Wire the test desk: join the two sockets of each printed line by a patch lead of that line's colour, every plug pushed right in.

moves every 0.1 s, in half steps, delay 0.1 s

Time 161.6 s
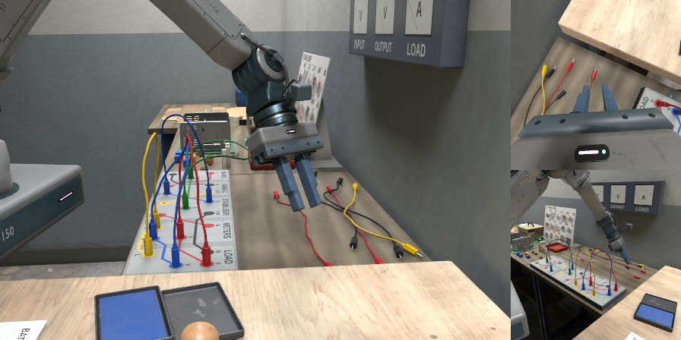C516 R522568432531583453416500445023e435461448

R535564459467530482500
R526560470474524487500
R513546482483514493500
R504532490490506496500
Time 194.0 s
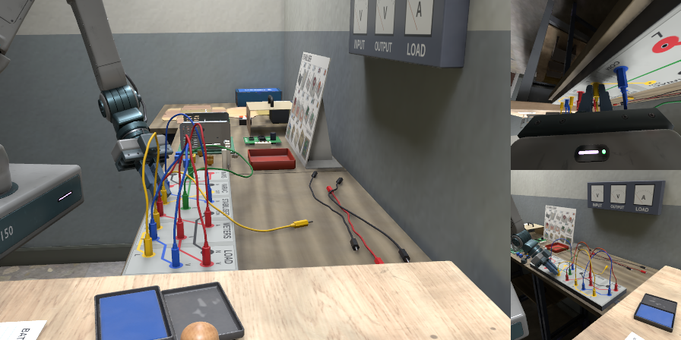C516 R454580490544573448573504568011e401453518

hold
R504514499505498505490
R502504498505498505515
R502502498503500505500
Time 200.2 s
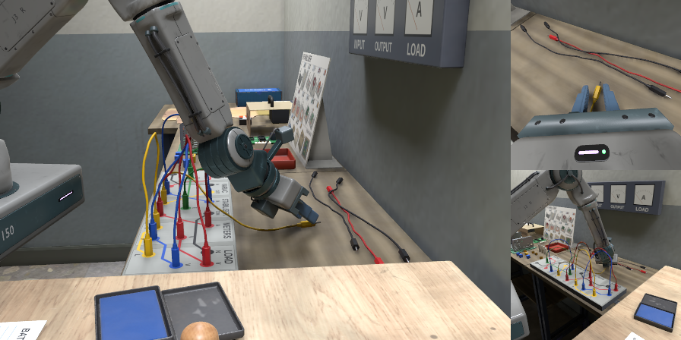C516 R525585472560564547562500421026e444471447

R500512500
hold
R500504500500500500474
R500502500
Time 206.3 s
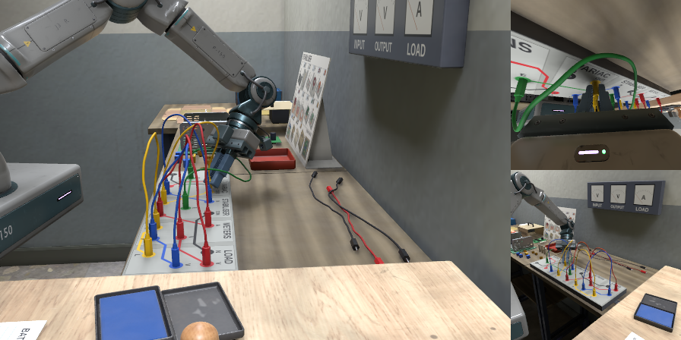C516 R476579507456575451572497430011e435481521

hold
hold
hold
R500510498503500496500
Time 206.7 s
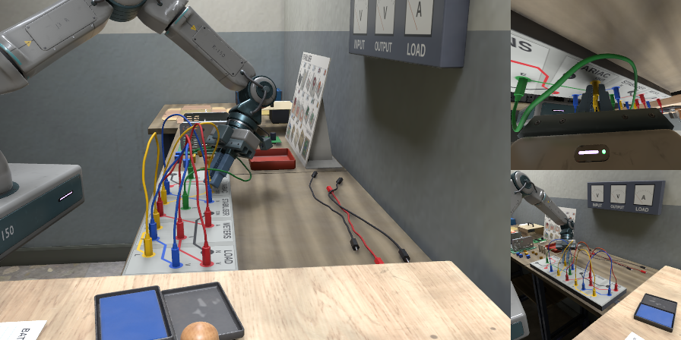C516 R476579507456576452572497430011e434480521

R500518498
R500526498
R500532498
hold
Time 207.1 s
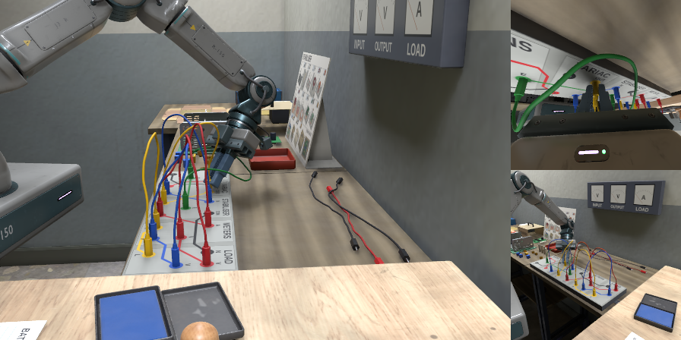C516 R476579507456576452572497430011e435480521

hold
R500522498503498496490
R500510498503498496512
R500508498
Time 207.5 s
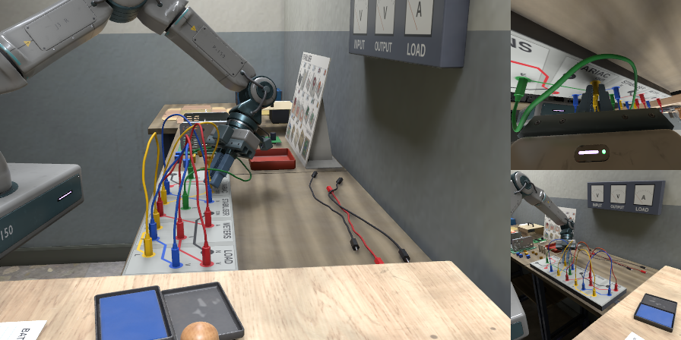C516 R476579507456576452572497430011e435481521

R500508498503500496500
hold
R500496498
R500486500
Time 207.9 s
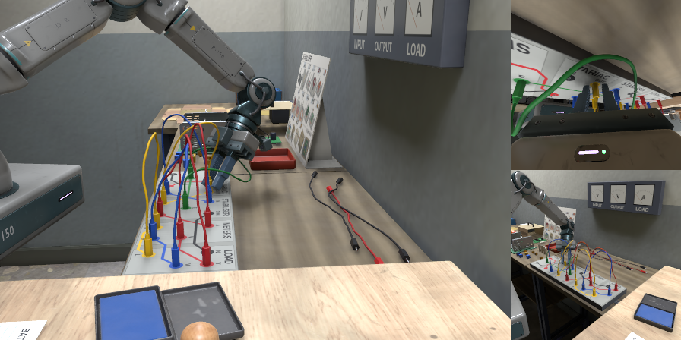C516 R476580507457577452572497430023e434480521

R500468500502500500500
R504440503504498499500
R511414508507498497500
R526396525514494492500
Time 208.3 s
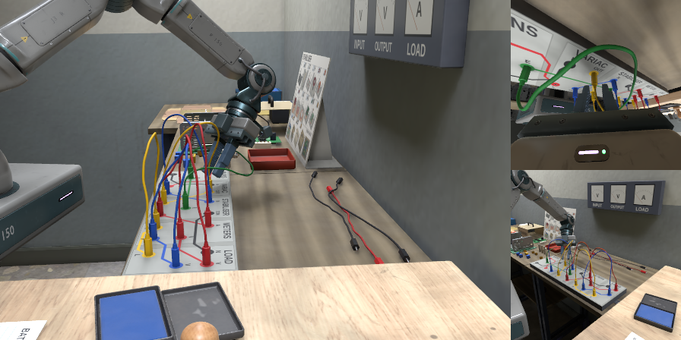C516 R477571507458578454572498431023e432476519

R546392540521492485500
R568408552528488477500
R587434560537484472500
R601470560546482467500
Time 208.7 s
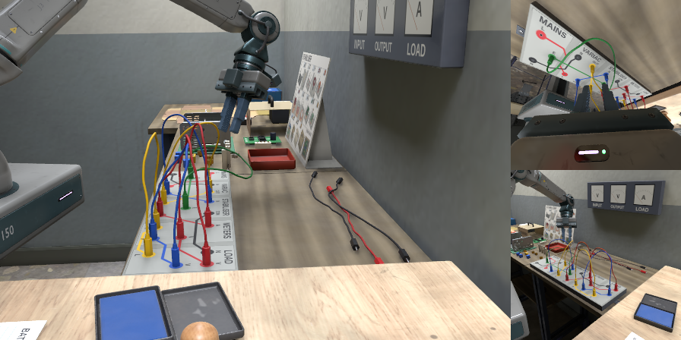C516 R488550517472590466577500436023e427466513

R608500555551482464500
R610526547555482463500
R609544541557480463500
R604558532556482467500
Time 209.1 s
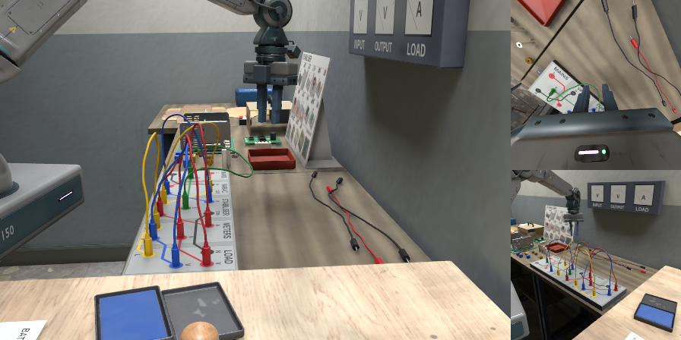C516 R511551528499600500585501448023e430464506

R601566528556484469500
R598568529558488469500
R596566529558492469500
R592568530555494473500
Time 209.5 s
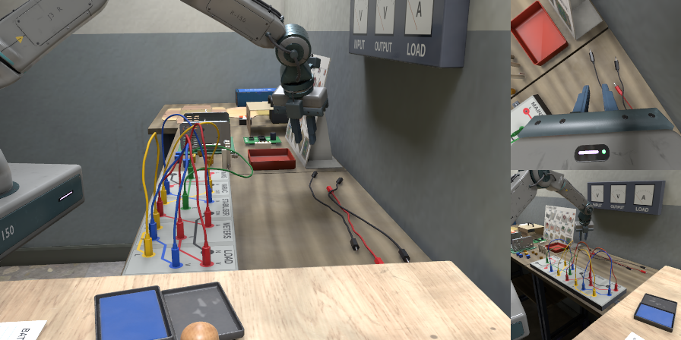C516 R532564535518590540591501458023e443471493

R587572527550494478500
R569570522540494482500
R548564514529496487500
R525550508517498493500
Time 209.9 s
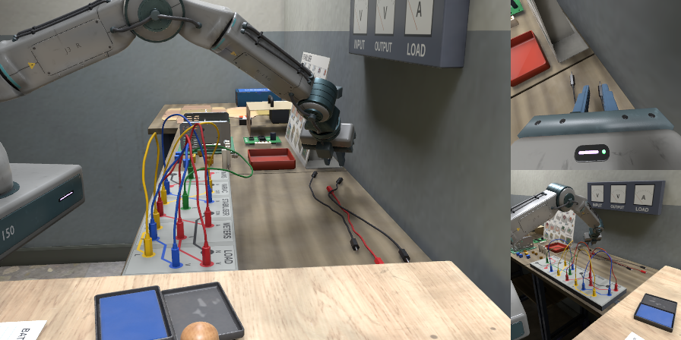C516 R548577540527569567592500462023e458491477

R511536504509500497500
R504518503504500499500
hold
hold
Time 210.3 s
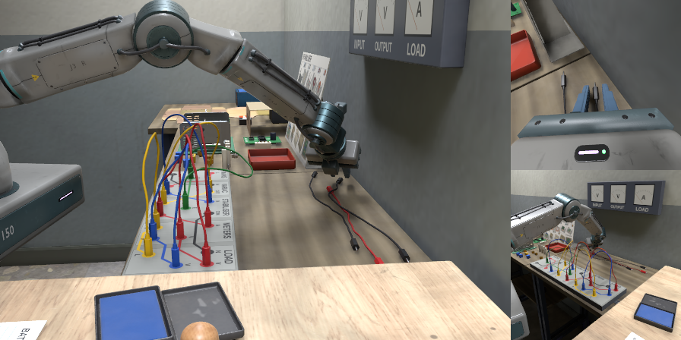C516 R551583541528564571593501462023e462501474

hold
R496506501
R496510501
R498514502
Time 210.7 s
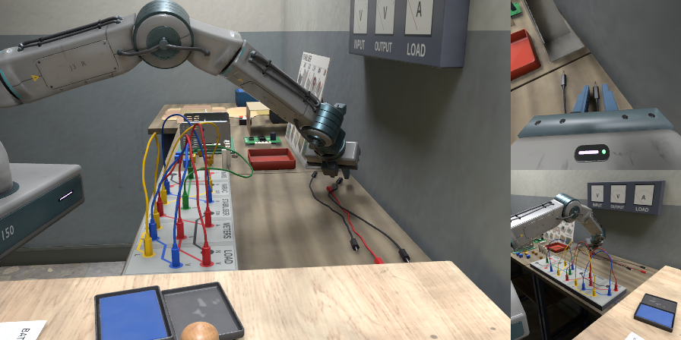C516 R550584541528564571593501462023e462501473

R500514500
R500512500
R500508500
hold
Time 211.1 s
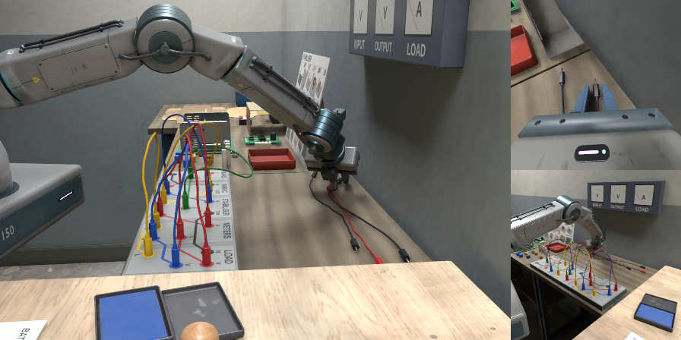C516 R550587541528564571593501462023e463503473

R498504500500500500477
hold
hold
hold
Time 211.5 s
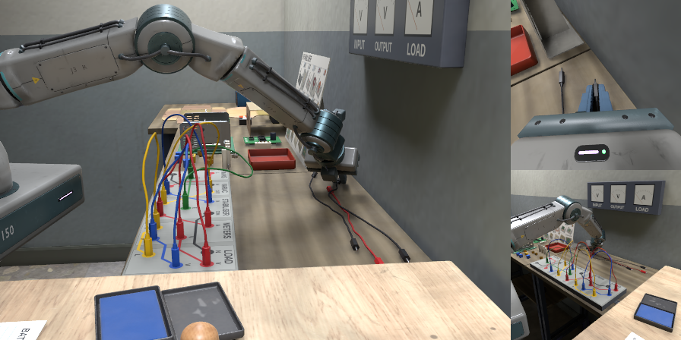C516 R550587541529564571593500462010e463503473

R498502500
R496490499498500502500
R491476494493500503500
R475454477483502505500
R457444458470504511500
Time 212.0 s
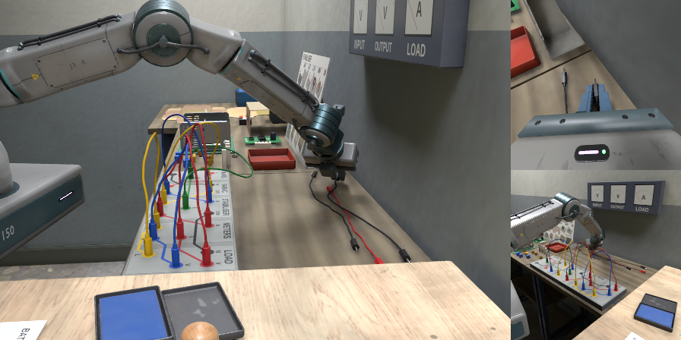C516 R549584540528567569593501462010e462500474

R436442438456508519500
R422452426447512525500
R415464414442516529500
R412474408442518531500
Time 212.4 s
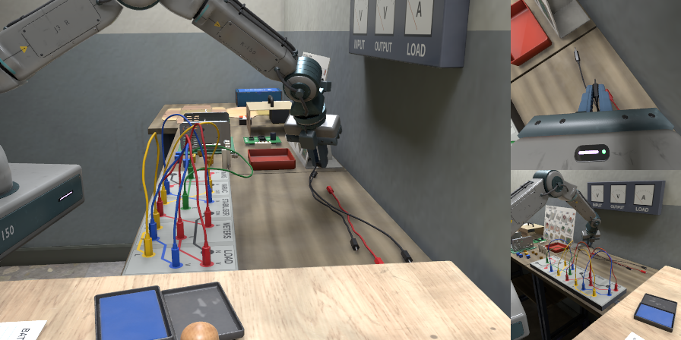C516 R535573527521588542590500456010e451478483

R411480403441520534500
R410484399443522537500
R410488397445522537500
R408490397446524539500
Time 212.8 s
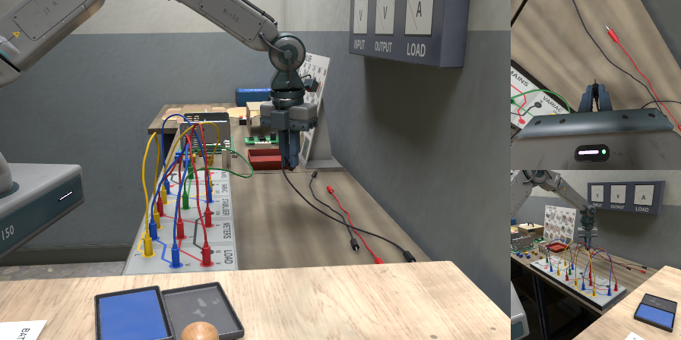C516 R516569506501600502582501443010e439469497

R409490403448526542500
R408494411450530544500
R406502421456534545500
R406512433462536542500
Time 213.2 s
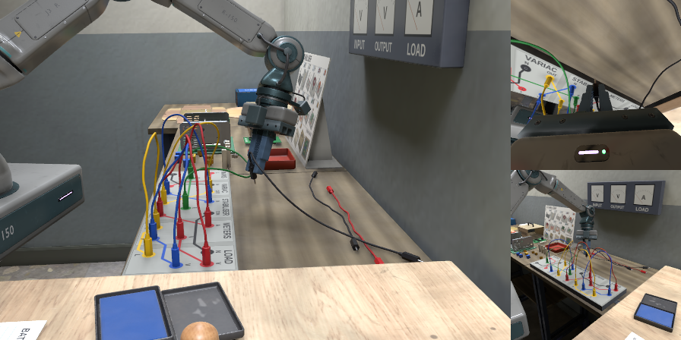C516 R497567487469590471569500428010e438471505

R416526445474526532500e520526503
R432536458487516518500
R454530470494508509500
R472520483
